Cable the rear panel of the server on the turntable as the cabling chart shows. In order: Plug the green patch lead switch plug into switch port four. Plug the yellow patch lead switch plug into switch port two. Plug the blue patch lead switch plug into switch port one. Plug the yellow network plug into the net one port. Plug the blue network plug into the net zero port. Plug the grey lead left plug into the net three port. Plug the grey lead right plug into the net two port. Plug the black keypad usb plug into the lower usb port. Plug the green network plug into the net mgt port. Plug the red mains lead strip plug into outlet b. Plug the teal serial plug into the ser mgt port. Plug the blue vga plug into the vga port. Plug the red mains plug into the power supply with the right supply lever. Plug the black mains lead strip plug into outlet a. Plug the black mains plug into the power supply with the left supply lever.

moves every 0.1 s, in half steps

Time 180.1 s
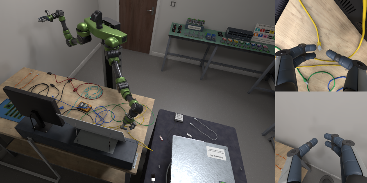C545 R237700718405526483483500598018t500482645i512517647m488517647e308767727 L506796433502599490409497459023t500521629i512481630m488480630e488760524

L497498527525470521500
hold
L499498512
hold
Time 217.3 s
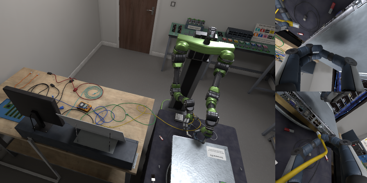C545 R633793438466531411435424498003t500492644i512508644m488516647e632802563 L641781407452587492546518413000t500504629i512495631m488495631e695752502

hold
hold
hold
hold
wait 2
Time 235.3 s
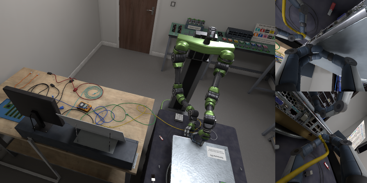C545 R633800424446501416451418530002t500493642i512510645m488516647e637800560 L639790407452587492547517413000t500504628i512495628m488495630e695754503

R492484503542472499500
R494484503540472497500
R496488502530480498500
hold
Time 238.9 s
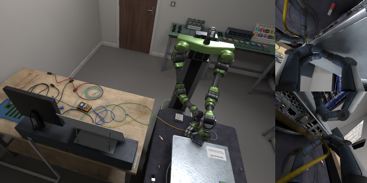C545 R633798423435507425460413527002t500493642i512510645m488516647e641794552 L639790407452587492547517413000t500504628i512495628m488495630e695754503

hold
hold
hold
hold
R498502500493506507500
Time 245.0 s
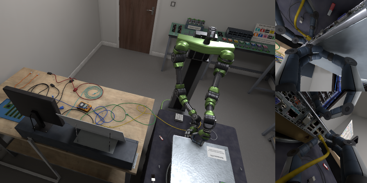C545 R633801420435485426464420548021t500480646i512519647m488516647e642795553 L640790407452587492546517413000t500504629i512496627m488495630e695754503

R505502511t500497501i500498500
R509502523t500503500
R516502534
R533498558t500503499 L500508502
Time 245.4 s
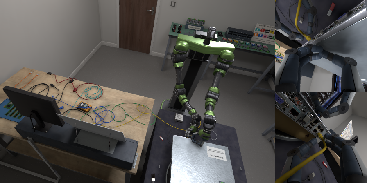C545 R635801423435485426463420548018t500481646i512517647m488516647e642796556 L640791407452587492547517413000t500504628i512496627m488495630e695754503

R552498582 L500502502
R569496600 L500492502
R571494602 L500478504
R552494578 L500444504
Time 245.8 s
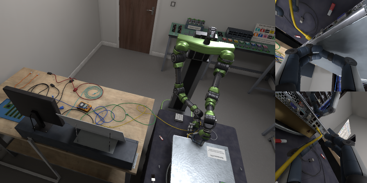C545 R645801437435486425463420547017t500482645i512517647m488516647e643803567 L640789407452587492547518413000t500504629i512495630m488495630e695754503

R530494547 L500412504
L500418504
hold
L500480504500500500500
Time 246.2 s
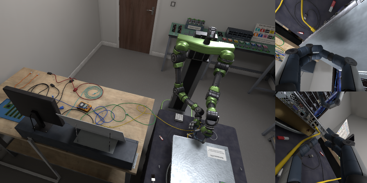C545 R647800441435485426463420548017t500482645i512517647m488516647e644804570 L640779407452587492547518413000t500504629i512495630m488495630e695750502

L500492502
hold
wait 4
R500498504
hold
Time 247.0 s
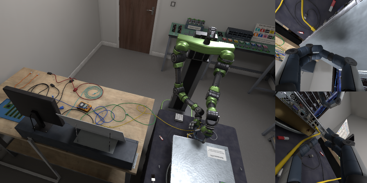C545 R647800441434485426464420548017t500482645i512517647m488516647e644804570 L640778407452587492546518413000t500504629i512495630m488495630e695750502

hold
hold
hold
hold
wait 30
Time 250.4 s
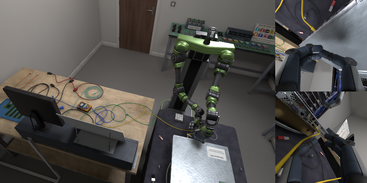C545 R647800441434485426464420548017t500482645i512517647m488516647e644804571 L640778407452587492546518413000t500504629i512495630m488495630e695750502

hold
hold
hold
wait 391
R477496511 L500490504t500501500i500499501m500499500
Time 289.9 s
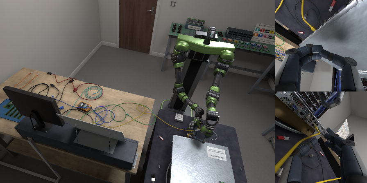C545 R647800441434485426464420548017t500482645i512517647m488516647e644804571 L640778407452587492546518413000t500504629i512495630m488495630e695750502

R454494520 L500482504t500506500i500494501m500495500
R431486531 L503472512t500513501i500488501m500488500
R420474538 L505466524t500515500i500486500m500486500
R420452540 L508462535t500511500
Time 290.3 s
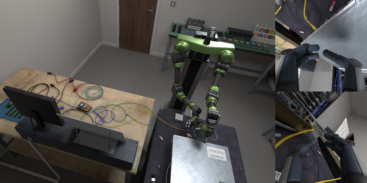C545 R639799445435486426463420548017t500482645i512517647m488516647e640807575 L640775408452587492547517413013t500515629i512486631m488486630e695750502

R427430541 L509460543
R444406539 L512462551
R460390535 L515466557
R476378531 L515470557
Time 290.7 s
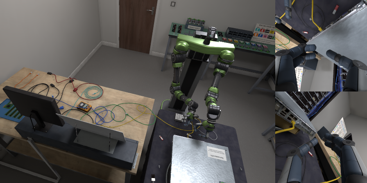C545 R629786451435486426463420548017t500482645i512517647m488516647e636809579 L642769415452587491547517413023t500521629i512480630m488480630e695756505

R487380526 L515476553
R496410519 L511484537
R499448510
hold
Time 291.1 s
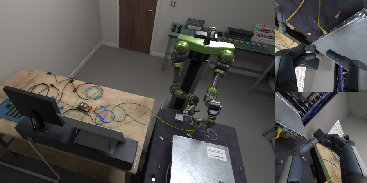C545 R627771454435486426463420548017t500482645i512517647m488516647e637808576 L643766421452587491547517413024t500521629i512480630m488480630e695761507

hold
hold
hold
R468488502500504486500 L481504510504510500500
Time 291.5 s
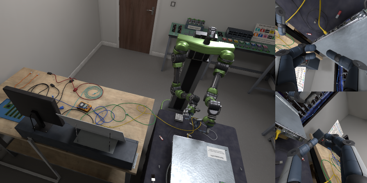C545 R627770454435485426463420548017t500482645i512517647m488516647e637808576 L643766422452587492546517413024t500521629i512480630m488480630e695761507

R434474500501504472500 L462512521510522497500
R391458499500506454500 L438520534513536494500
R365448503501506441500 L421522548513546492500
R352440506498504436500 L409520560509552493500
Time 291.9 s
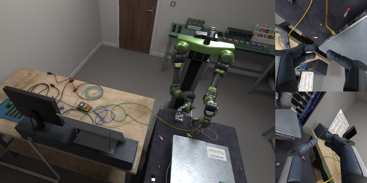C545 R611765453431503428447431549017t500482645i512517647m488516647e633806571 L634769427454589507530522407024t500521629i512480630m488480630e692757506

R346436513496502434500 L404518570503556494500
R347434521494502436500 L399514579495556493500
R346434529494500438500 L395514583487556492500
R347434537493500442500 L390514588476554489500
